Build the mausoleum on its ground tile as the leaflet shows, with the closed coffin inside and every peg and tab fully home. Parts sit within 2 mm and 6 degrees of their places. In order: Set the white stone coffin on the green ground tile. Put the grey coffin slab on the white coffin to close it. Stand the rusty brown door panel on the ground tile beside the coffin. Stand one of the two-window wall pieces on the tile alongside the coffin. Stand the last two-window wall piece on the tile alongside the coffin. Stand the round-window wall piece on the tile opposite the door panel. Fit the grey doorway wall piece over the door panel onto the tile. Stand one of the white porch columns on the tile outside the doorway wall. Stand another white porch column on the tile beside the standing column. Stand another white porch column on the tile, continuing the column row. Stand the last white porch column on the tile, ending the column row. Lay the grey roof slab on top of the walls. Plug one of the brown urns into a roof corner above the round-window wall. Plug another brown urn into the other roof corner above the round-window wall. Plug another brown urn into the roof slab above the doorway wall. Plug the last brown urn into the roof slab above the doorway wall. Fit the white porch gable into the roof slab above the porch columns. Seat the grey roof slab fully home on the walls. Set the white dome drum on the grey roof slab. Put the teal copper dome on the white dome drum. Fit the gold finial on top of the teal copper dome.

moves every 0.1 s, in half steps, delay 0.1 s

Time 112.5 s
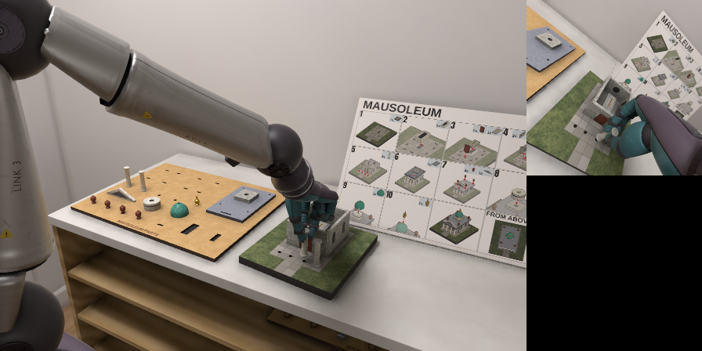C524 R521602417504600503555495583001t515537624i524552625m506554625r490543556l478542551e440508354

R499504498494500496500
R499504498
R499506498
R499508498
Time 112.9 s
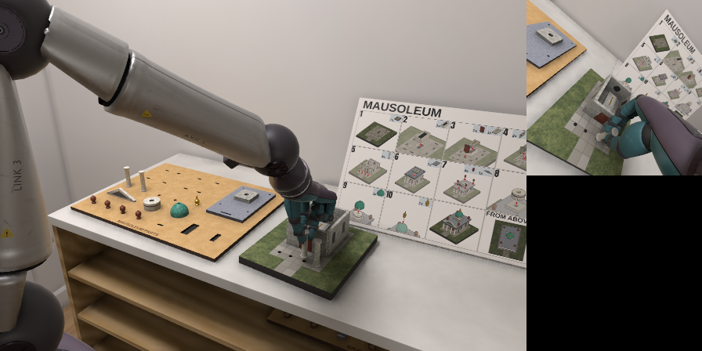C524 R521603416507600500555497583001t515537624i524552625m507555625r490543556l478542551e439508354

R499508498
R499508498
R499508498
R499506498
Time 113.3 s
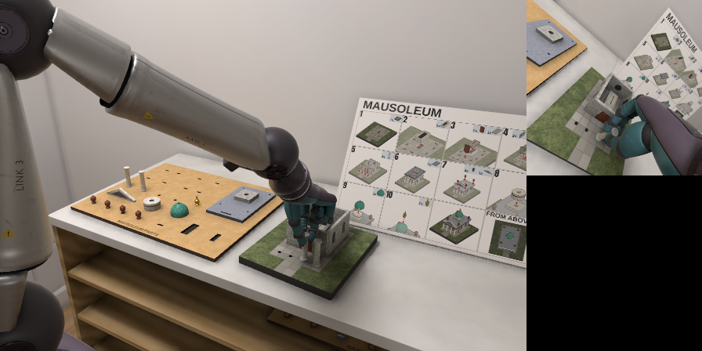C524 R521604416507600499555497583001t515537624i524552625m507555625r490543556l478542551e440508354

R499506498
hold
hold
hold
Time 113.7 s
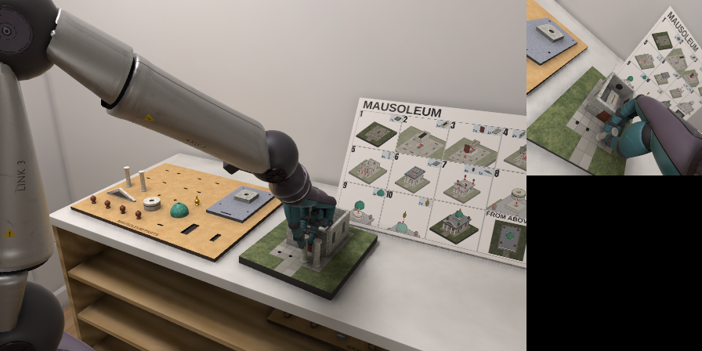C524 R521605416507600499555497583001t515537624i524552625m507555625r490543556l478542551e440508355

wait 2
Rt500505499i499499500m499497499
Rt500499500i500499500m500499500
Rt500498500i500502500m500502500
Rt500496500i500505500m501504500
Rt500494500i502512501m500507500r500499502l500499501
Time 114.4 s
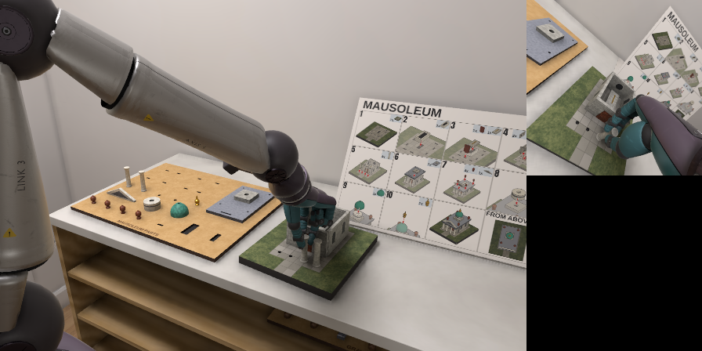C524 R521605416507600499555497583004t515535624i524553625m506556625r490543556l478542551e440508355

R500498500i501511500m500507500r500500504l501498505
Rt500498500i499505500m500504500r500499504l500499504
R500498500i498500499r500497504l501498504
Rt500501500m500503501r500497504l500499504
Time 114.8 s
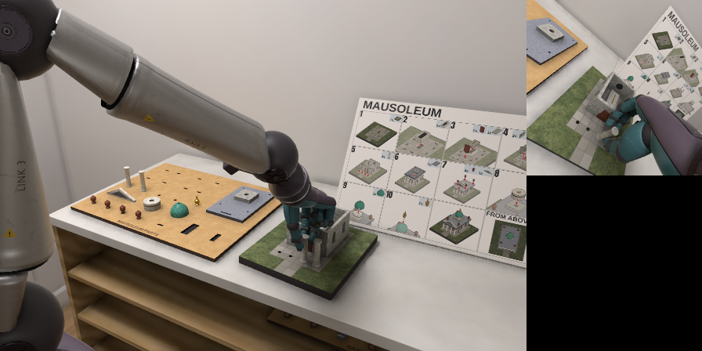C524 R521605416507600499555497583016t515531624i524564626m506560624r490542560l478540555e440508355

Rm500504501r500499505l500500504
R500488500
R500470500
R495452504m500504501l501500501
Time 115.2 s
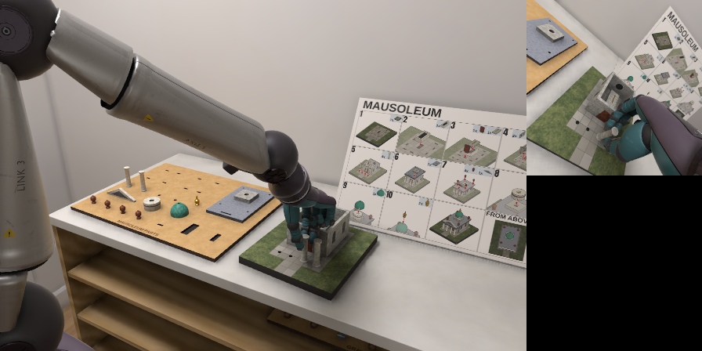C524 R521605416507600500555497583015t515531624i524562625m506561625r490540565l478539559e440508354

R483442511
R460448529m500499500
R435460553500498500500m500498500
R411476574501498502500
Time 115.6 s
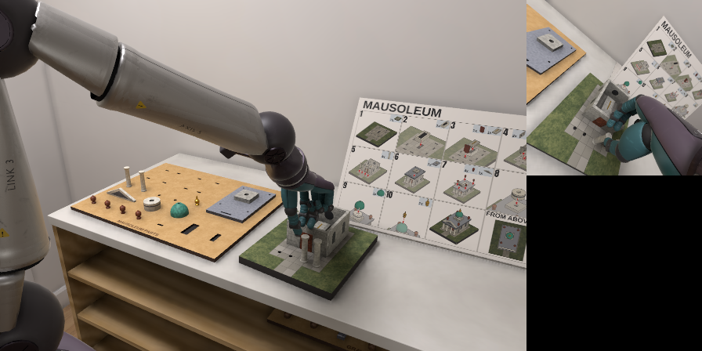C524 R518596419507600500555497583017t515531624i524562625m506564625r490540566l479539560e434507352

R396486584
R388494590501498502500
R387496592501498502500
R386498595501498502500
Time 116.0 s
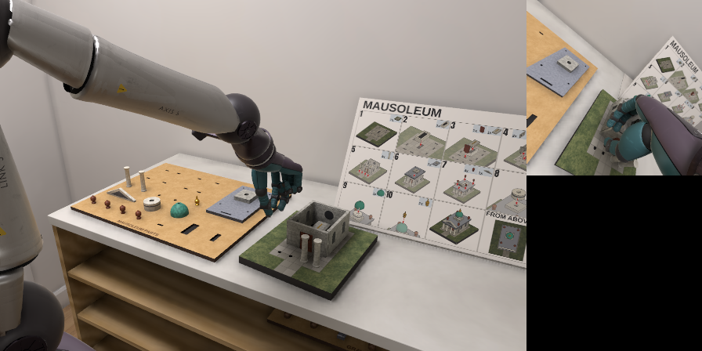C524 R505594430506600500555497584016t515531624i524562625m506563625r490540566l479539560e431506351

R386498595502498504500
R385498593
R385500593502498504500
R387500592
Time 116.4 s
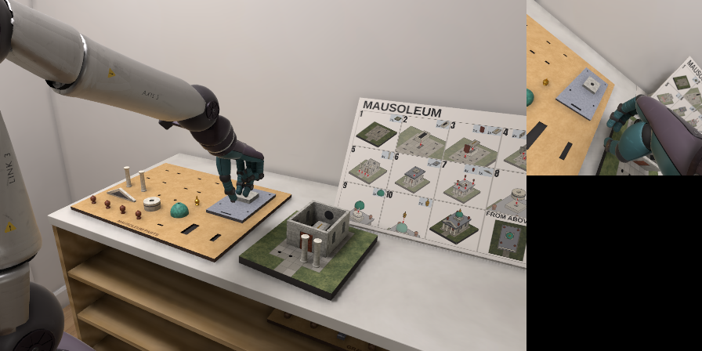C524 R484594447505600500553498585016t515531624i524562625m506563625r490540566l479539560e430506353

R386498595501498502500
R387498592501498502500
R385498593502498504500
R387498592
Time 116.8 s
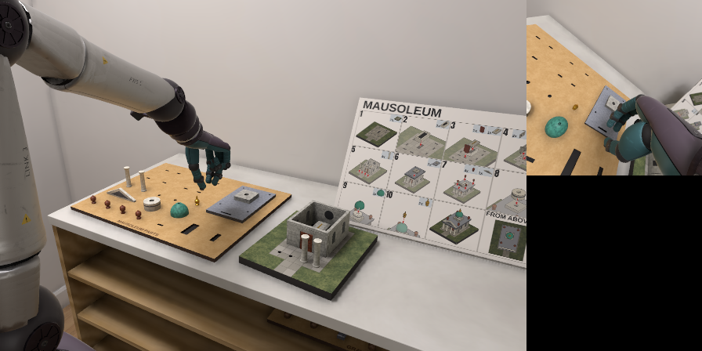C524 R468594460504600500552498585016t515531624i524562625m506563625r490540566l479539560e431507358

R387498592502498504500
R387498592
R387498592501498502500e497520577
R385498593501498502500
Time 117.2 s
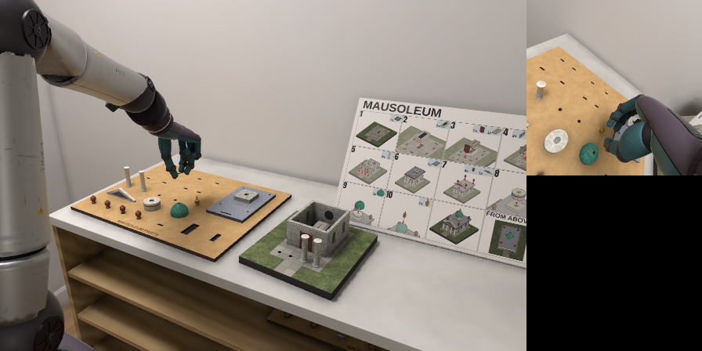C524 R448594477502600500551499586016t515531624i524562625m506563625r490540566l479539560e430510371

R387498592
R392504588502498504500
R403514579
R423526560
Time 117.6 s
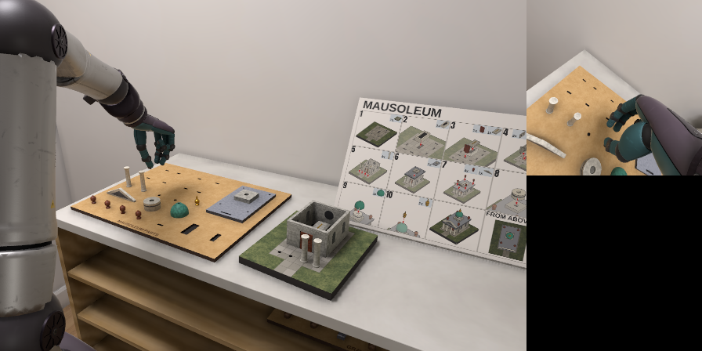C524 R432594490501600500551499586016t515531624i524562625m506563625r490540566l479539560e428513381

R449536539
R474534520
hold
hold
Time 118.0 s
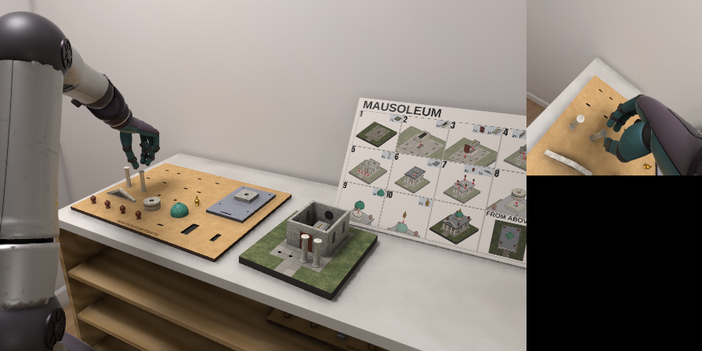C524 R422599498500600500550500586016t515531624i524562625m506563625r490540566l479539560e425518390

hold
R501500497
hold
hold
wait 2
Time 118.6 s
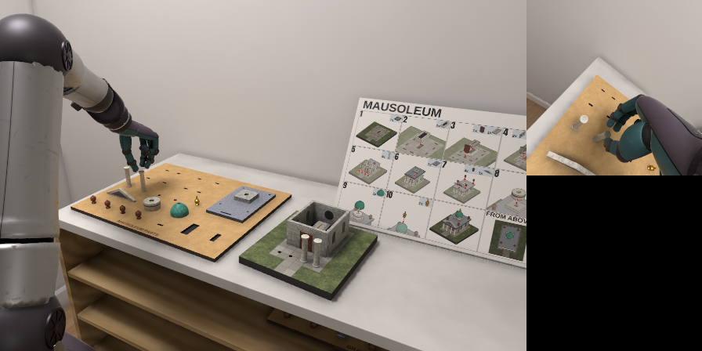C524 R422601498500600500550500586016t515531624i524562625m506563625r490540566l479539560e425518390

R503496497
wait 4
R501510497t500497500i500502500m500502500
R501524497
R501534497t500498500
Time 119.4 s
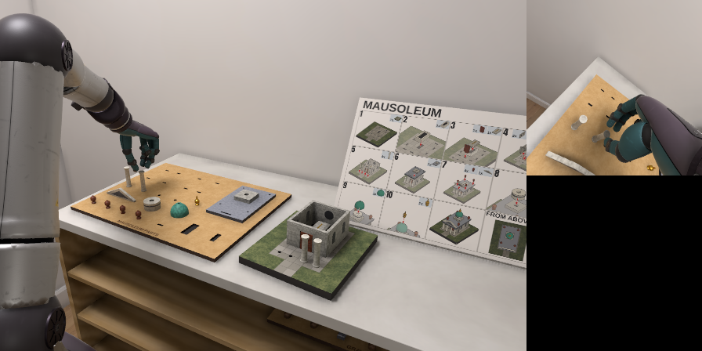C524 R422601498500600500550500586019t515530624i524563625m506564625r490540566l479539560e425518391

R501534497
R500524496
hold
hold
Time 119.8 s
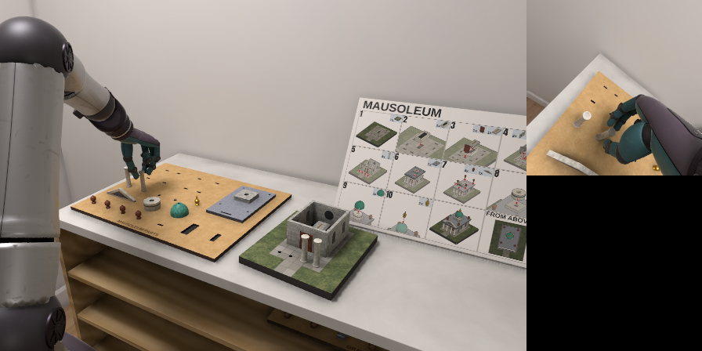C524 R422606498500600500550500586021t515529624i524564625m506565625r490540566l479539560e424519392

hold
hold
Rt500505500i500496500m500495500
hold
Rt500505500i500496500m500494499
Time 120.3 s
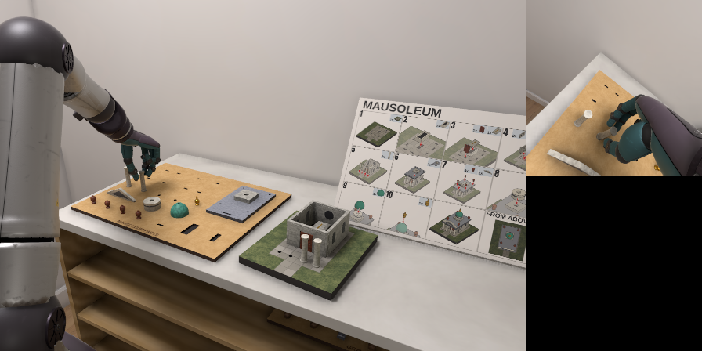C524 R422607498500600500550500586016t515531624i524562625m506562626r490540566l479539560e424519392

Rt500504500i500496500m500494499
Rt500504500i500496500m500495500
Rt500504500i500496500m500496500
Rt500504500i500496500m500495500
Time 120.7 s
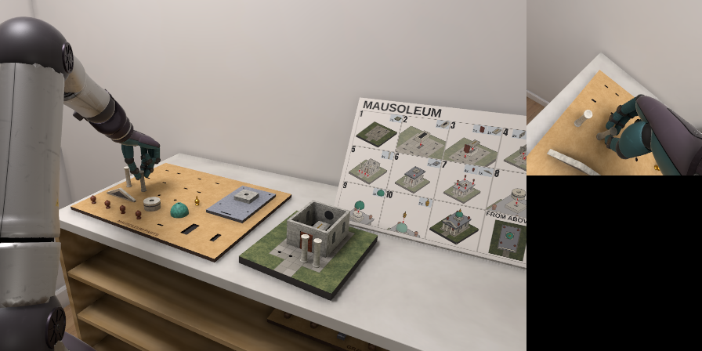C524 R422607498500600500550500586005t515536624i524558625m506555625r490540566l479539560e424519392

Rt500502500i500499500m500499500
Rt501507497i499497498m500498498r500500499l500500499
Rt501513495i498495498m499496497r500500497l500500497
R501494497t501514495i498494498m499495497
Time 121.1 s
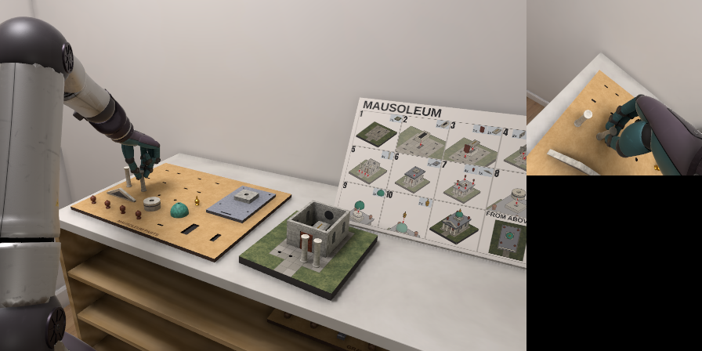C524 R422607498500600500550500586002t515538624i524557625m506554625r490540565l479539559e424519392

R501486497t501512496i499492497r500500497l501500497
R504470494i499491497r500500497
R512452488i498490496r500500497l501501498
R530442473m500498500r500500497l500500498
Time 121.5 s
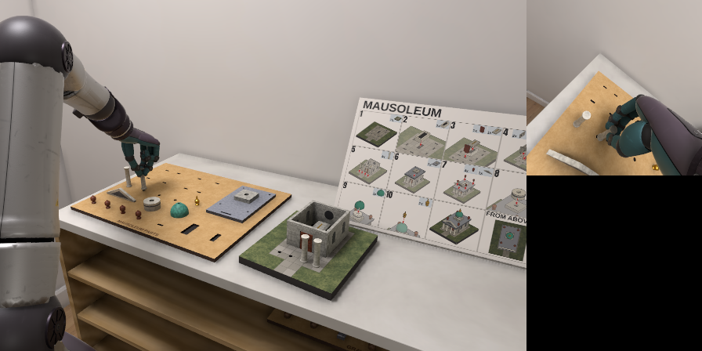C524 R422604498500600500550500586000t514540623i524557625m506551623r490540561l479540556e424519391

R555442451t502506498i498493498m500500501r500500497l500500498
R579452430l500500498
R598466414500502500500r500501498l500501498
R608480405501502497500i498492497
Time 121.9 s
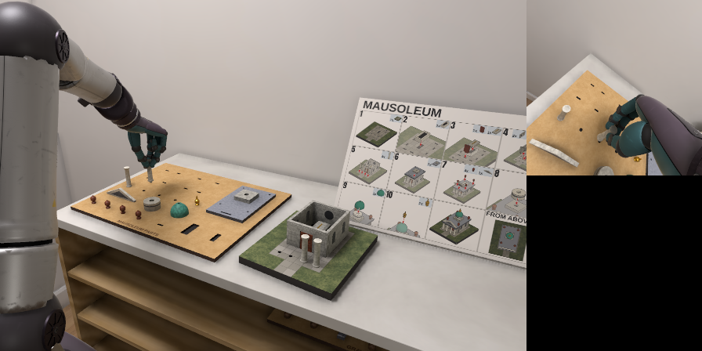C524 R433595489500600501551499586000t515540623i524558626m506551624r491540558l479540552e428513380

R611488402
R611494402501502497500r499501499l500501499
R611496402
R611498402
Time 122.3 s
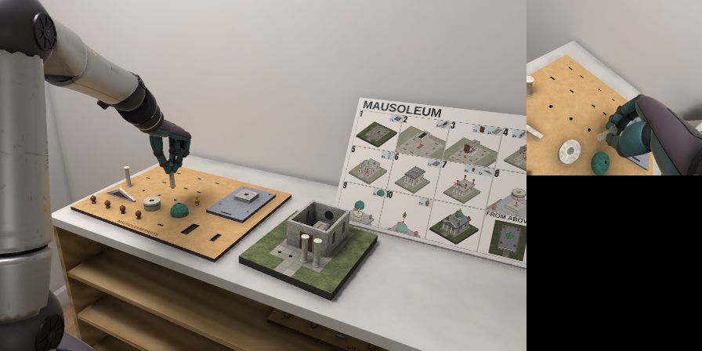C524 R450594474501600501551498586000t515540624i524557625m506551624r490541557l478541551e431509367

R611498402500504500500m501501500r500502499
R613496401
R613496401501504497500
R614496403
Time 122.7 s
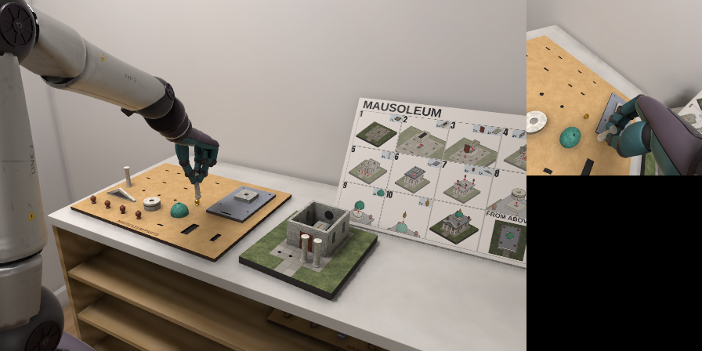C524 R468594460502600501553498585000t515540624i524558625m506551624r490543556l478542551e431507357

R613496401501502497500
R611496402
R611498402501502497500
R611498402t501508498i498491497m500501501
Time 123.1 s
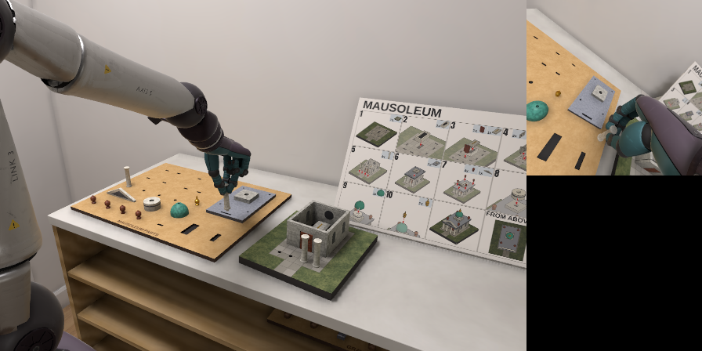C524 R486594445502600502554497584000t515540624i524558625m506551624r490543556l478542551e429506351

R614498403501502497500
R612498404501502497500t501508497
R610500405i498490496
R600510413t502509497
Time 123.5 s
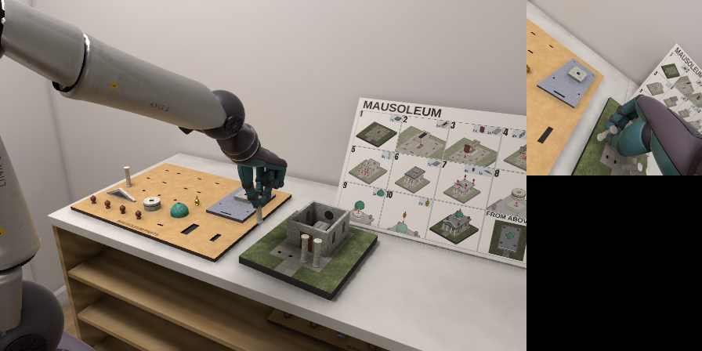C524 R504594430503600503555496584000t515540624i524558626m506551624r490543556l478542551e430506350

R583524429501502497500
R558538448
R533546469
R513540484
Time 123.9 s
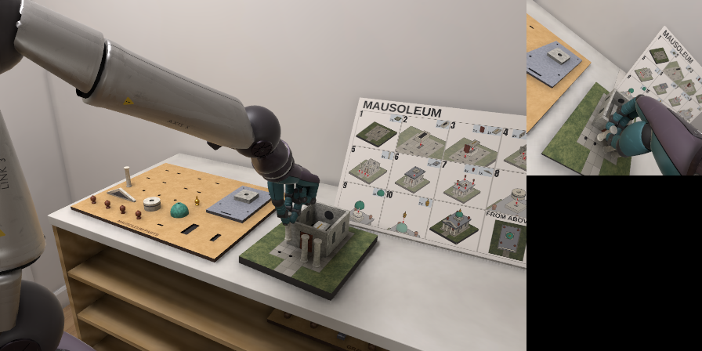C524 R514597421504600503555495583000t515540624i524557625m506551624r490543556l478542551e434506351

R504526494
hold
hold
hold
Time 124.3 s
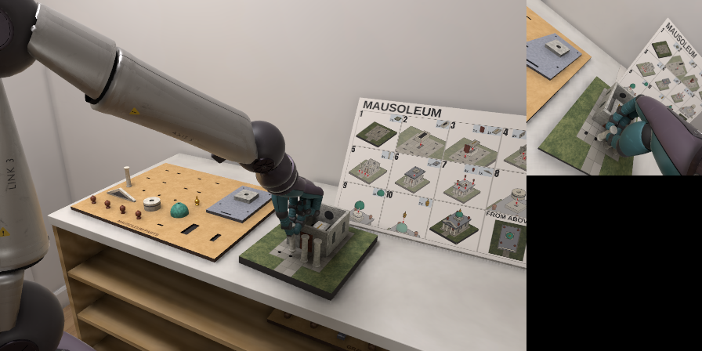C524 R515602420504600503556495583000t515540624i524557625m506551624r490543556l478542551e437507353

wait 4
R498500501
hold
hold
hold
R499498498
hold
hold
R500502496504500505500
